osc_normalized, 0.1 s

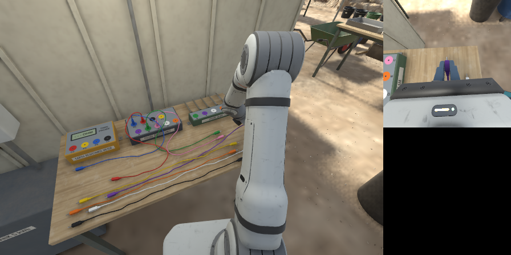R 590 -207 120, 23 -61 -75, -94 -35 -1, 12. Base. Camera 3 142 732, 69 -7 -72, -9 -100 0

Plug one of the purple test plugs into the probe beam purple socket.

[0.076, 0.073, 0.030, 0.125, 0.047, -0.008, 1.00, 0.000, 0.000, 0.000]
